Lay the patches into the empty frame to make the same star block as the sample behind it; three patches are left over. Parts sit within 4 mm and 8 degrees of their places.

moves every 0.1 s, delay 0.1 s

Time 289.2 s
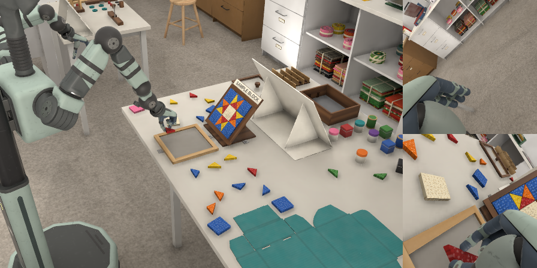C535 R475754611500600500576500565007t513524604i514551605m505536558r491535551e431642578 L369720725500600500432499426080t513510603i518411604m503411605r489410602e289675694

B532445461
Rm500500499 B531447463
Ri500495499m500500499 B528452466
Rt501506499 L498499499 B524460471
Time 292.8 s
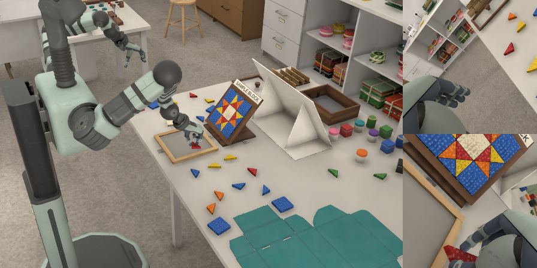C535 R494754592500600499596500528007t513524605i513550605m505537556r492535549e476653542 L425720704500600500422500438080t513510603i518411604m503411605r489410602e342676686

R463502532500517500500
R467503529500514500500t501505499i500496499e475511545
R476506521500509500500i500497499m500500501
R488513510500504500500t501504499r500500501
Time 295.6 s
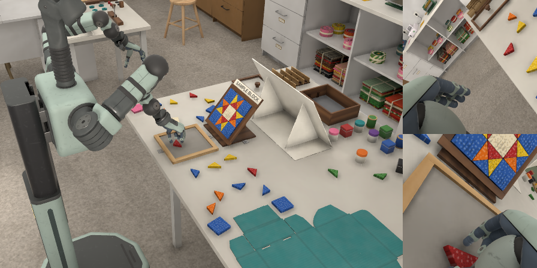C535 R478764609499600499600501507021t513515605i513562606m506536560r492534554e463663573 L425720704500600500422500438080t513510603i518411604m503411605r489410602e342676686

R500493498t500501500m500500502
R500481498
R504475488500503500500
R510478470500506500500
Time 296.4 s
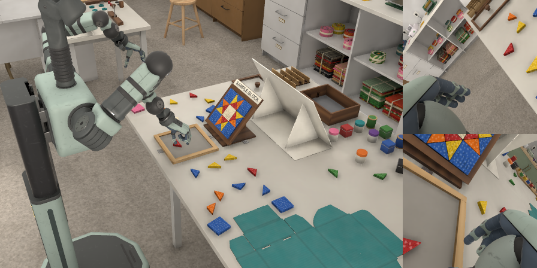C535 R484755590498600500600502493022t513515605i513563606m506536562r492534555e468654559 L425720703500600500422500438080t513510603i518411604m503411605r489410602e342676686

R519498446500513500500
R518499445499513500500
R519499445499513499500
R519499445500513499500e511501458
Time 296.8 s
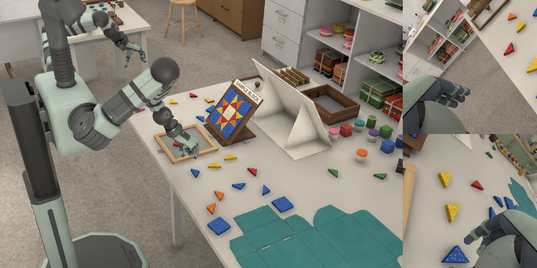C535 R492754567498600499597502475022t513515605i513563606m506536562r492534555e474651544 L425720704500600500422500438080t513510603i518411604m503411605r489410602e342676686

R519498445500514500500e509502453
R518499445500514500500e506503452
R518499446500513499500e502504452
R518499446499512499500e499504450
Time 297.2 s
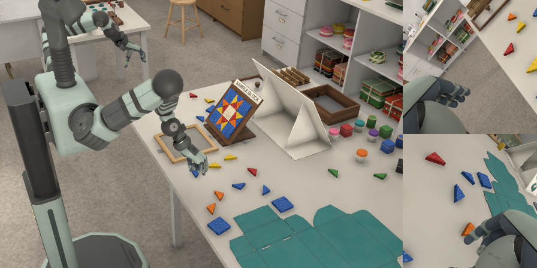C535 R500754544498600500590501456022t513515605i513564606m506536562r492534555e477652525 L425720703500600500422500438080t513510603i518411604m503411605r489410602e342676686

R518498448499511500500
R517498453500509500500
R513499462500507499500
R509499471499505499500
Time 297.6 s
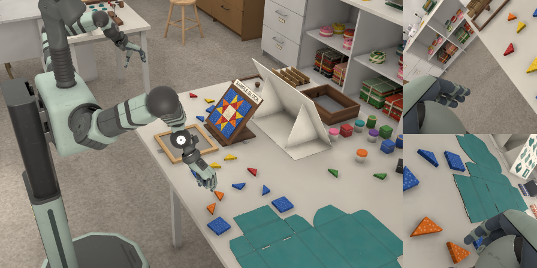C535 R507754523498600500582502443022t513515605i513564606m506536562r492534555e475654503 L425720703500600500422500438080t513510603i518411604m503411605r489410602e342676686

R506499481499503500500
hold
hold
hold
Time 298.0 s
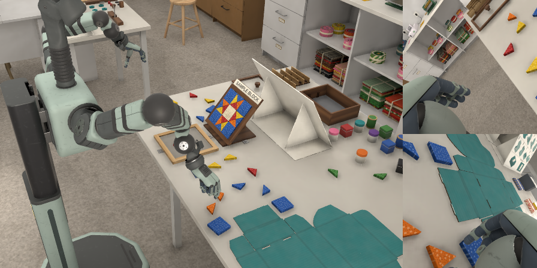C535 R509754517498600500580501440022t513515605i513564606m506536562r492534555e473656496 L425720703500600500422500438080t513510603i518411604m503411605r489410602e342676686

hold
R501508498
R502517497500499499500
R503524496
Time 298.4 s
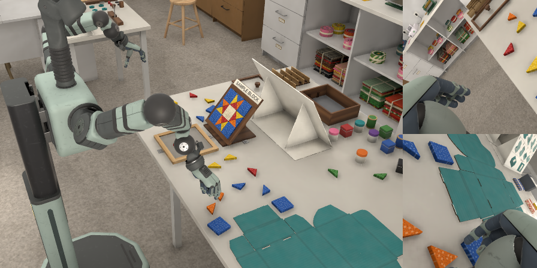C535 R510756517499600500580501440022t513515605i513564606m506536562r492534555e474656496 L425720703500600500422500438080t513510603i518411604m503411605r489410602e342676686

R503525497501499499500t500502500i500497500e511519500
R501522498501499500500t500506500i500494500
R500517499t500509500i500493500
R499510499t500505500i500493500
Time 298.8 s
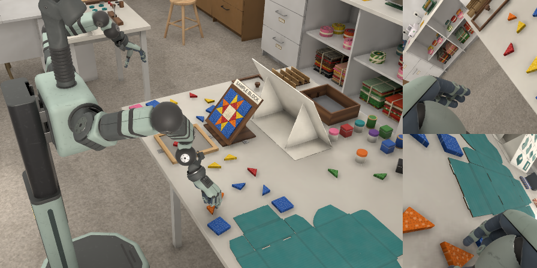C535 R511766516499600500581501441017t513518605i513559606m506536562r492534555e478663497 L425720703500600500422500438080t513510603i518411604m503411605r489410602e342676686

Rt500505500i500494500
Rt500504500
Rt500501499i500497499
Rt500503499i500494498m500500499r500500499
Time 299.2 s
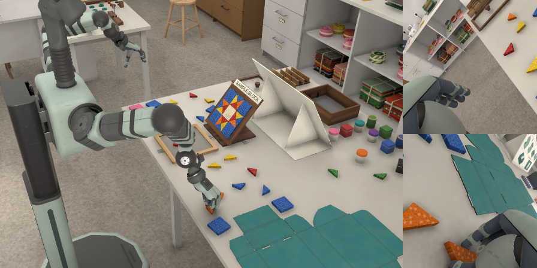C535 R511767516499600500581501442010t513523605i513554606m506536562r492534555e479665498 L425720703500600500422500438080t513510603i518411604m503411605r489410602e342676686

Rm500500498r500500498
R499498499t501505499i501495499m500500497
R499488499500499500500m500500497r500500498
R498478501500497500500t500506499r500500498
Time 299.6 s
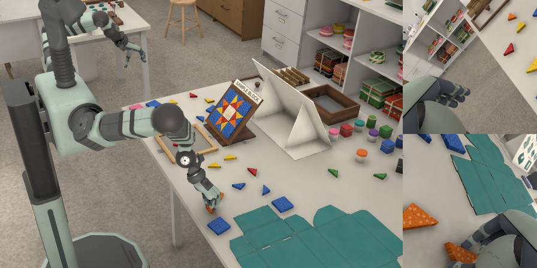C535 R511766516499600500581501442009t513523604i513553605m506536559r492534553e478664497 L425720703500600500422500438080t513510603i518411604m503411605r489410602e342676686

R494472511500492499500t500505499m500500498
R488472523500485500500
R483480536499478500500
R480491544500473500500e501493513
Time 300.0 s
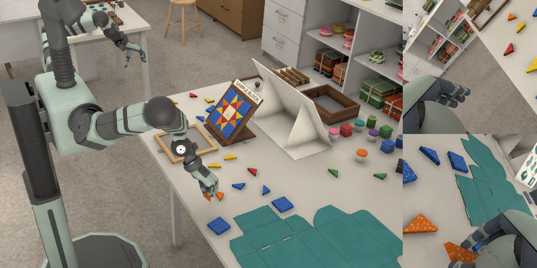C535 R508756523499600500590501456009t513523604i513553606m506536558r492534552e474658495 L425720703500600500422500438080t513510603i518411604m503411605r489410602e342676686

R478498548500469500500e505499512
R478500548500467500500e505502510
R477500547500466500500t500505499i500495499r500501499
R478500546500465500500t500506499i500494499m500500499
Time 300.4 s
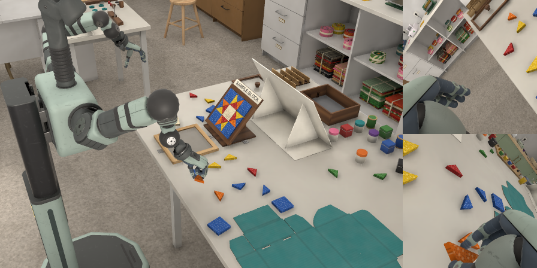C535 R499755543500600499600500500009t513523604i513553606m506536558r492534552e475656501 L425720703500600500422500438080t513510603i518411604m503411605r489410602e342676686

R478499545500465500500i501493498r500501499
R479500545501465500500t501507499m500501499r500500499
R480500545501465501500t501506498
R480500544500465501500
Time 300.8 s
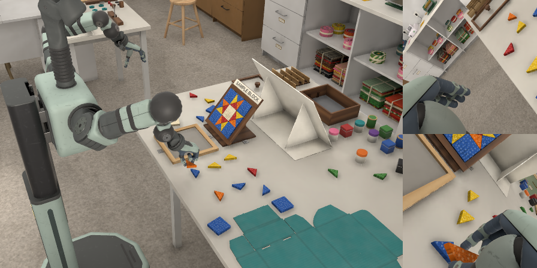C535 R489755565499600499583501555009t513523605i513552605m506537556r492535550e478660502 L425720703500600500422500438080t513510603i518411604m503411605r489410602e342676686

R479499545500465500500
R479499547501465500500e511512514
R478499548501465501500e511511521
R478500547500466501500e510508529
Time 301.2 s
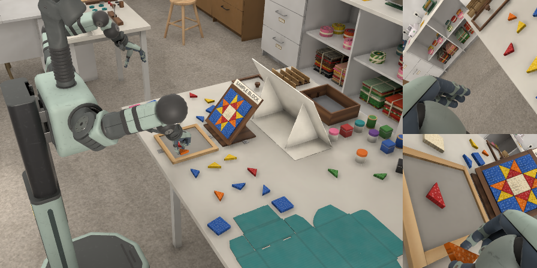C535 R481755583500600499551501586009t513523604i513552605m506537556r492535550e481662507 L425720703500600500422500438080t513510603i518411604m503411605r489410602e342676686

R478500547500468500500
R478501546500471500500
R480504541501476501500
R484508533501481501500
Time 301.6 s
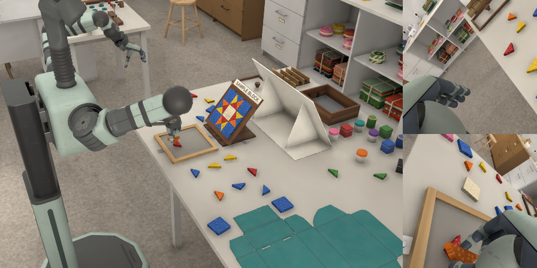C535 R473755603500600498508502600009t513523604i513552605m506537556r492535550e484664522 L425720704500600500422500438080t513510603i518411604m503411605r489410602e342676686

R491513518501489501500
R497516505500496500500
R500511498
R500503498501500500500
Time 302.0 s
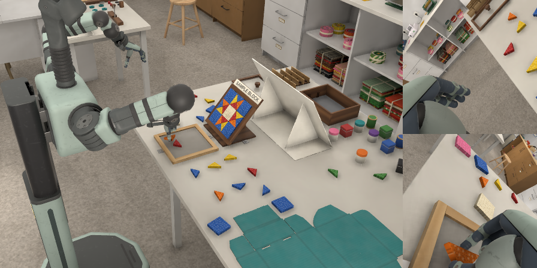C535 R470761610500600498494502600009t513523604i513552605m506537556r492535550e486668532 L425720704500600500422500438080t513510603i518411604m503411605r489410602e342676686

hold
hold
R500501498499500500500
R500503497
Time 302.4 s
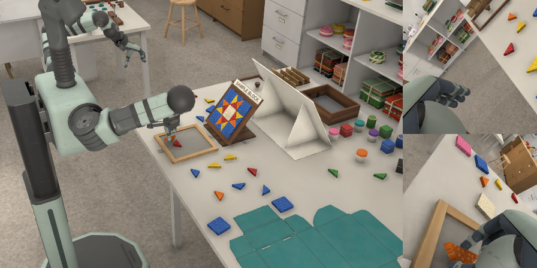C535 R470762610499600499493501600009t513523604i513552605m506537556r492535550e486669532 L425720704500600500422500438080t513510603i518411604m503411605r489410602e342676686

R500503497
R500502498
R499503498
R499505498t500505499i500496499m500500499
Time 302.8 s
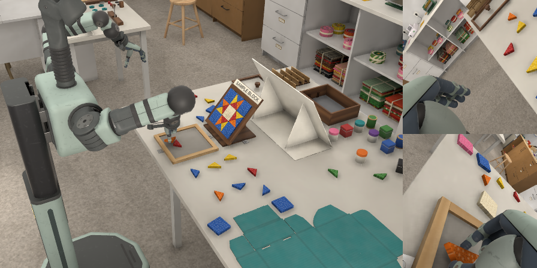C535 R470763609499600498493502600009t513523604i513552605m506537556r492535550e486670532 L425720704500600500422500438080t513510603i518411604m503411605r489410602e342676686

R500505498t500502500i500499500m500500499
R501505497t500499500i500501500m500500501
R500503497m500500501
R500502498t500499500
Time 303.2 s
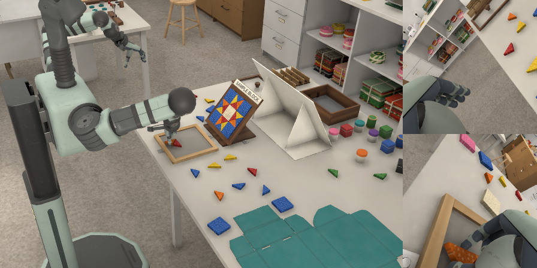C535 R470765609499600498493502600011t513521604i513554606m506537557r492535550e487671532 L425720704500600500422500438080t513510603i518411604m503411605r489410602e342676686

Rt500499500i500501500
Rt500497500i500503500
Rt500494500i500508500m500500501r500500502
Rt500494500i499508500m500500502r500499503
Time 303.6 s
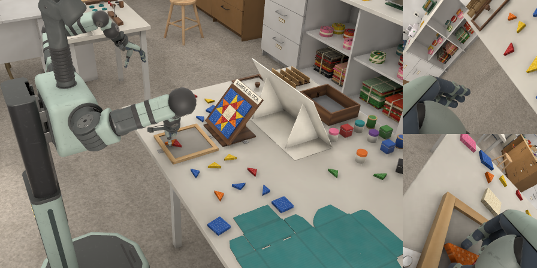C535 R470766609499600498493502600014t512520604i513555606m506537557r492535550e487672532 L425720704500600500422500438080t513510603i518411604m503411605r489410602e342676686

R499499498t500497500m500499504r500499504
Rm499499504
R500497499i500501500r500500502
R500488499m500500502
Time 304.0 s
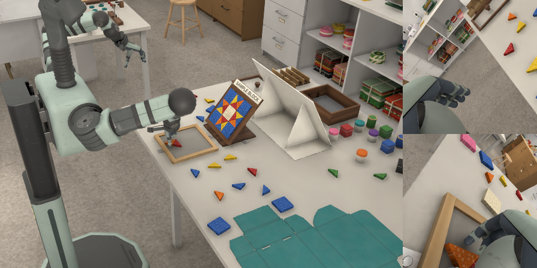C535 R470765609499600498493502600021t512515604i512563606m505536561r492534554e487671532 L425720704500600500422500438080t513510603i518411604m503411605r489410602e342676686

R501477496r500500501
R507474484e496486476
R515478470t500499500i500501500e497490461
R522487458500500500500e496496452
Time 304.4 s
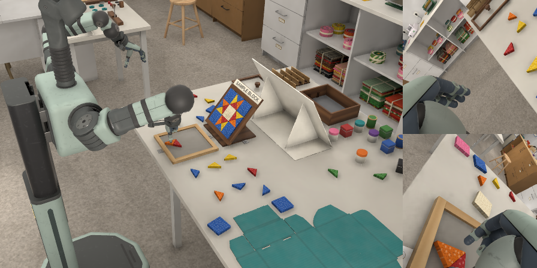C535 R472757605499600498494501600022t512515604i512563606m506536562r492534555e485667527 L425720704500600500422500438080t513510603i518411604m503411605r489410602e342676686

R525495452500502500500e494501449
R526498452500511500500e491505449
R525498454500522500500e488506451
R522499457500530500500e486505457
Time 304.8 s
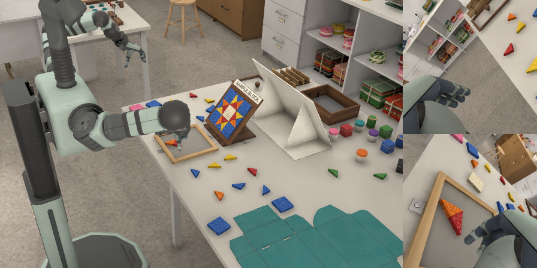C535 R484754583499600499510501600023t512515604i512564606m506536562r492534555e481667500 L425720703500600500422500438080t513510603i518411604m503411605r489410602e342676686

R520499460500534500500e486506465
R519499463500534500500e487506471
R518499465500532500500
R515499471500524499500
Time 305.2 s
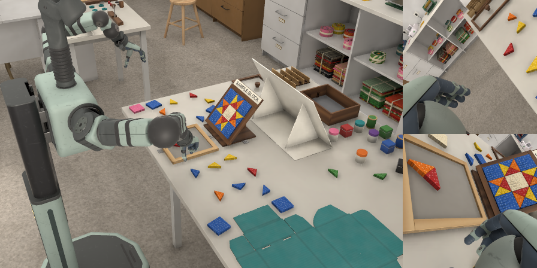C535 R492754567498600500555501583023t512515604i512564606m506536562r492534555e475670486 L425720703500600500422500438080t513510603i518411604m503411605r489410602e342676686

R511499479500516499500
R506499489499508500500
R502499496499503500500
hold
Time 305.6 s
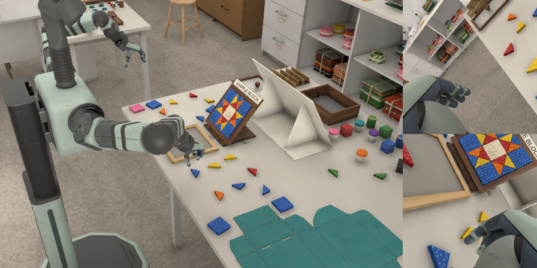C535 R495754562498600500567501574023t512515604i512564606m506536562r492534555e473670483 L425720703500600500422500438080t513510603i518411604m503411605r489410602e342676686

hold
R500508500
R501517502500501500500
R502523503
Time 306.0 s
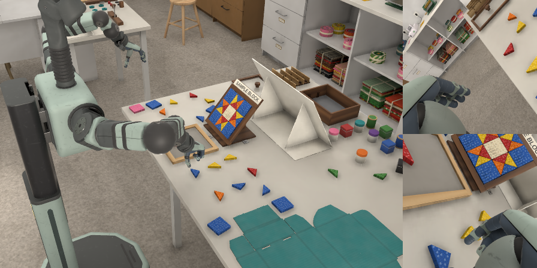C535 R495758562499600500568501573023t512515604i512564606m506536562r492534555e475671485 L425720703500600500422500438080t513510603i518411604m503411605r489410602e342676686

R502525503t500502500i500497500
R501522501t500505500i500494500
R500516500t500509500i500491500
R499509499t500510500
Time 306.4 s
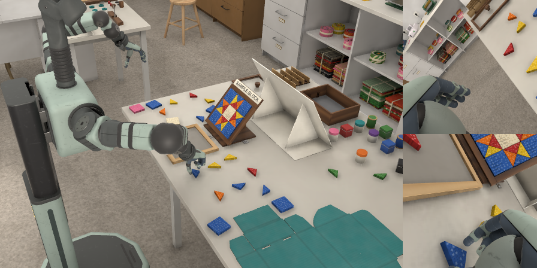C535 R496767563499600499568501573015t512519604i512558606m506536562r492534555e478675488 L425720703500600500422500438080t513510603i518411604m503411605r489410602e342676686

Rt500504500i500494499
R499500499501501500500i500498499
R500500500t501502499i501494498m500500499
Rt501504499i501494499m500500497r500500498
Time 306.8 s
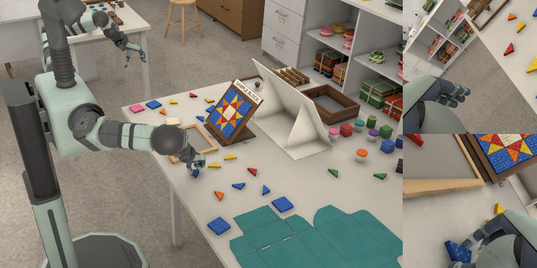C535 R496768563499600500569501573010t512522605i513555605m506536562r492534555e479676488 L425720703500600500422500438080t513510603i518411604m503411605r489410602e342676686

hold
R499498499t500505499m500500497r500500497
R499488499t500506499m500500497
R498477500r500500498
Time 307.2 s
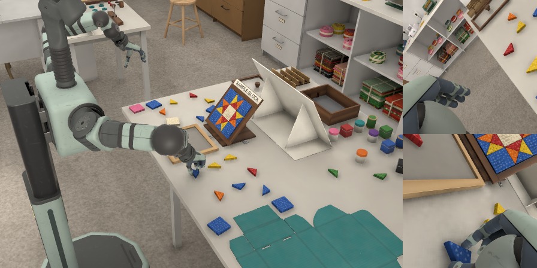C535 R496767563498600500569501573010t513523604i513553605m506537559r492534553e479676488 L425720703500600500422500438080t513510603i518411604m503411605r489410602e342676686

R492470508500499499500i501495499m500500498r500501498
R485470519i501494499e502476521
R478481532500499500500e510474542
R472493541e514475561
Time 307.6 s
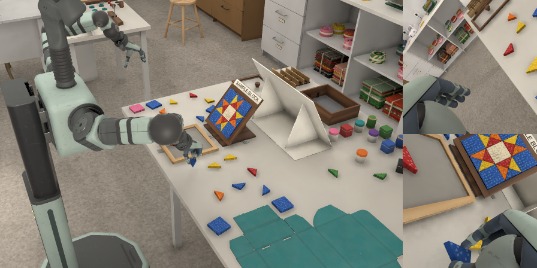C535 R491755571499600500568500573009t512523604i513553606m506537556r492535550e479666496 L425719703500600500422500438080t513510603i518411604m503411605r489410602e342676686

R469499545499498500500e512479572
R468500545500498500500e505483574
R468500543e497486572
R468501541500499501500
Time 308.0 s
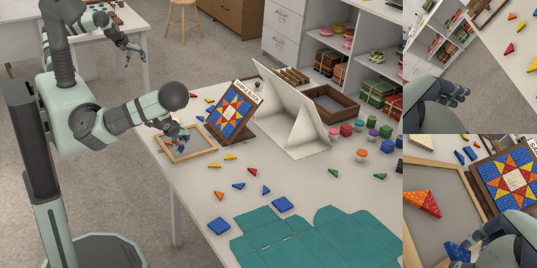C535 R480755588500600499567501575009t512523604i513553606m506537556r492535550e482659519 L425720704500600500422500438080t513510603i518411604m503411605r489410602e342676686

R472504537
R478508529501499500500
R488513516501499500500
R497516504
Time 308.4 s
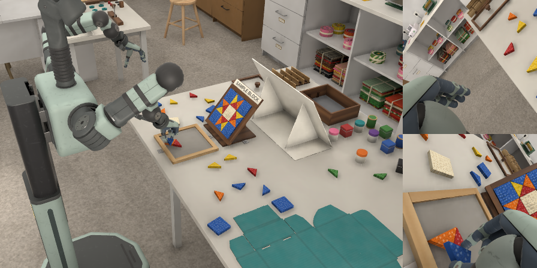C535 R470758603499600499566501575009t512523604i513553606m506537556r492535550e477657545 L425720704500600500422500438080t513510603i518411604m503411605r489410602e342676686

R500511498
R500504498t501506498r500500499
R499500499
hold
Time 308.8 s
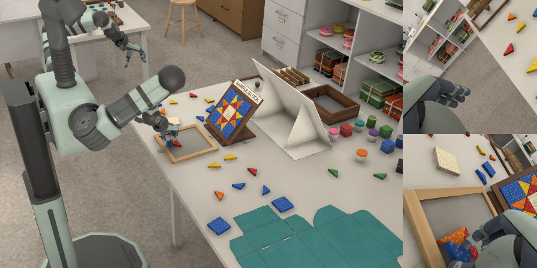C535 R470762603499600499566501576009t513523604i513553606m506537556r492535550e478660548 L425720703500600500422500438080t513510603i518411604m503411605r489410602e342676686

hold
R500500499501501500500
R500502499501502500500
R499504499
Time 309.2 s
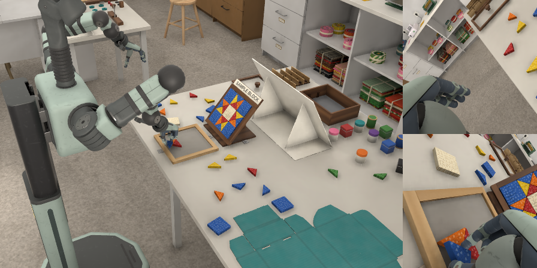C535 R470762603499600500566501575009t513523604i513553606m506537556r492535549e478660549 L425720704500600500422500438080t513510603i518411604m503411605r489410602e342676686

R499504499t501504500i500496499
R499502500t500501500i500499500
R499501500t500500499i500501500
R499501500t500500499
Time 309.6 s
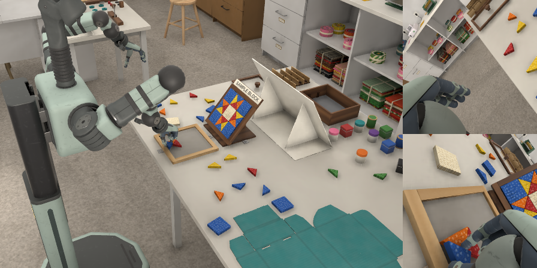C535 R469763603499600500567500574010t513522604i513554606m506537556r492535549e478661550 L425720704500600500422500438080t513510603i518411604m503411605r489410602e342676686

Rt500499500i500502500
hold
R499501499t500497500i500504500
Rt500494500i500511500m500500502r500500502
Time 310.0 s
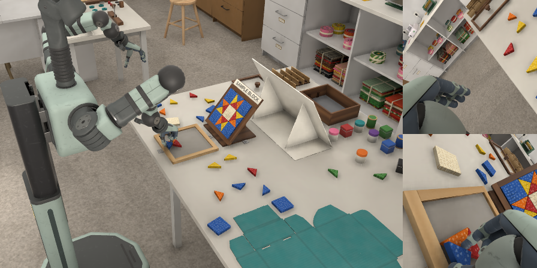C535 R469763604499600500567500574012t512520604i513554605m506537556r492535549e478662551 L425720704500600500422500438080t513510603i518411604m503411605r489410602e342676686

Rt500494500i500513499m500501503r500499504
Ri499512500m500500504r500499504
R500499499t500499501i499508500m500500504r500500503
R500489498i499504500r500500502
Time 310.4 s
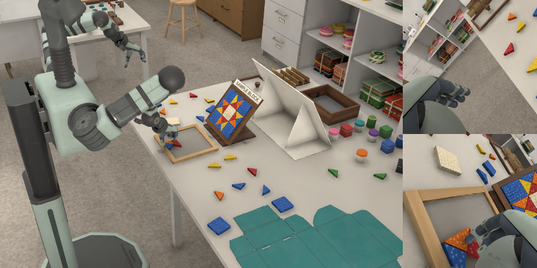C535 R469763604499600500567500574024t512515604i513566605m506537560r492534553e478662551 L425720704500600500422500438080t513510603i518411604m503411605r489410602e342676686

R502479496t500501500i500499500
R514478485501497499500i500495500r500500501
R527484473500494499500t500501499i500498500e516500439
R537492465500493500500t501505499i501496500m500500499r500500499
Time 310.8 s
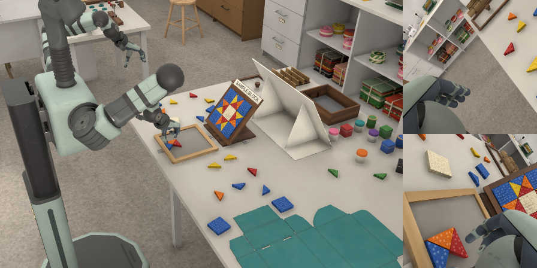C535 R475756598500600500564500577022t512516604i512565605m506537562r492534555e480657536 L425720704500600500422500438080t513510603i518411604m503411605r489410602e342676686

R540497462500492500500t500499500i500499500m499500501r500500501
R540498462500491500500r500500501
R539498463500490499500m500500501
R539498463499490499500
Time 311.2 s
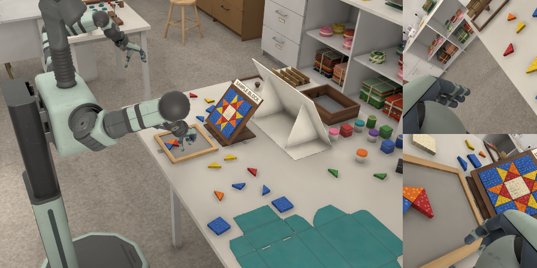C535 R490755585499600501555500584022t512516604i513564605m505537563r492534556e482663512 L425720703500600500422500438080t513510603i518411604m503411605r489410602e342676686

R540499462499490500500
R540499463500490500500e489517462
R540499462500490500500e490516470
R540499462499490500500
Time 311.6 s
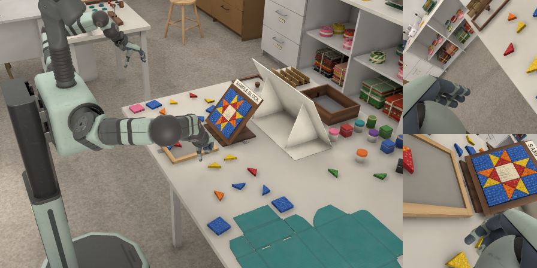C535 R506755569499600501542500591022t512515604i512564605m505537563r492534556e478670491 L425720703500600500422500438080t513510603i518411604m503411605r489410602e342676686

R539499463499490500500
R538498464500491499500
R538498465500491499500
R534499468500492500500
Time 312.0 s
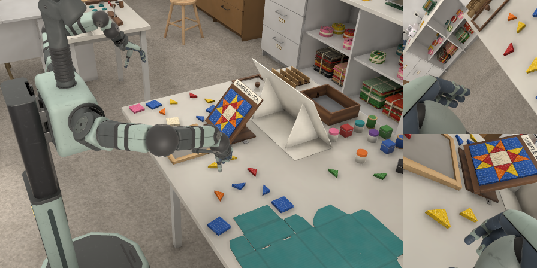C535 R523754553500600501529499596022t512515604i512564605m505537563r492534556e475673484 L425720703500600500422500438080t513510603i518411604m503411605r489410602e342676686

R529499472499494500500
R522499478499496500500
R516499485500497500500
R508500492
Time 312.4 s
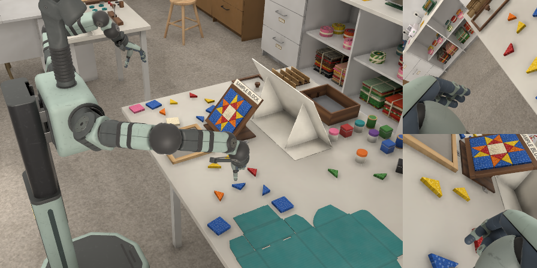C535 R536754542499600500520500598022t512515604i512564605m505537563r492534556e478674488 L425720703500600500422500438080t513510603i518411604m503411605r489410602e342676686

hold
R499499499
hold
R499501500
R499508502
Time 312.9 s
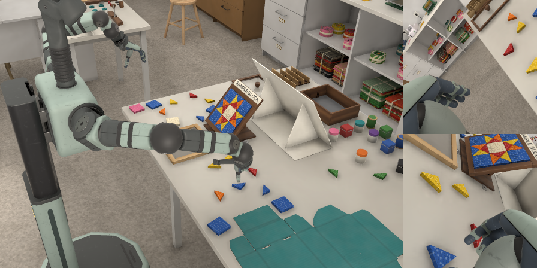C535 R537754541499600500519500598022t512515604i512564605m505537563r492534556e478674488 L425720703500600500422500438080t513510603i518411604m503411605r489410602e342676686

R500516504
R500522504
R500525504500501500500t500502500i500499500
R499521502t500505500i500495500
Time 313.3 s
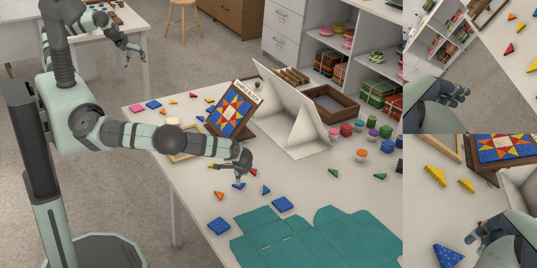C535 R537763543499600500520500598022t512515604i512564605m505537563r492534556e481678491 L425720703500600500422500438080t513510603i518411604m503411605r489410602e342676686

R499516501t500508500i500492500
R499509500t500510500i500490500
Rt500502500i500498500m500500499r500500499
R499500499t501504499i501496499m500500497r500500497
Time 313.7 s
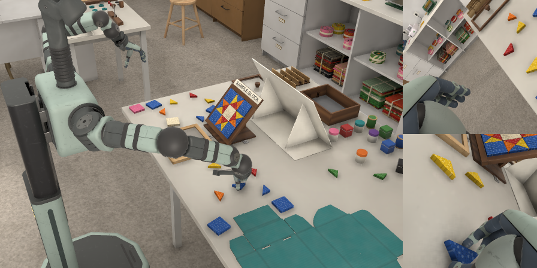C535 R537768543499600500520500598010t512523604i512556605m505537563r492534556e482681492 L425720703500600500422500438080t513510603i518411604m503411605r489410602e342676686

hold
Rt500505499i500495499m500500497r500500498
Ri500496499m500500497r500500498
R499497500r500500498
R499488500m500500498
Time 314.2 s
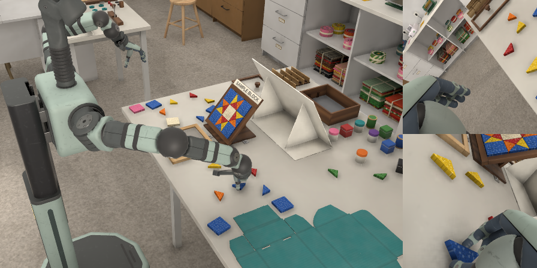C535 R537767543499600500520500598009t512524604i513555605m506537558r492534552e482681492 L425720703500600500422500438080t513510603i518411604m503411605r489410602e342676686

R498477501500502500500r500501498e495492494
R493470511500506500500t501504499i501496499m500500499
R487471524500511500500
R482480537500516499500
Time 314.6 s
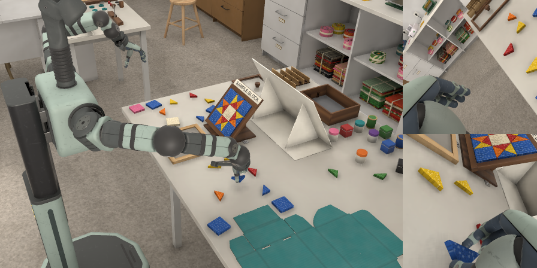C535 R534757548499600500529500596009t513524604i513555605m506537556r492535550e479676489 L425719703500600500422500438080t513510603i518411604m503411605r489410602e342676686

R479491545500520499500
R477498549500523500500
R477500549500525500500
R476499550501526500500
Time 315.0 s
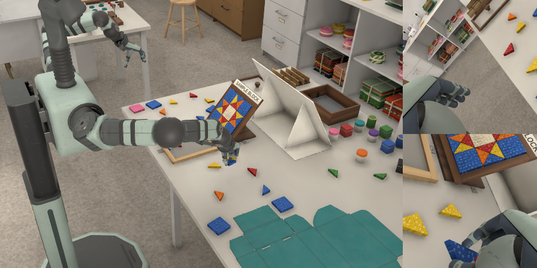C535 R527755566499600500554501584009t513524604i513555605m506537556r492535550e480673492 L425720703500600500422500438080t513510603i518411604m503411605r489410602e342676686

R476499550501527499500e513489550
R476499549501527499500
R476499549501527500500
R476499550501526500500
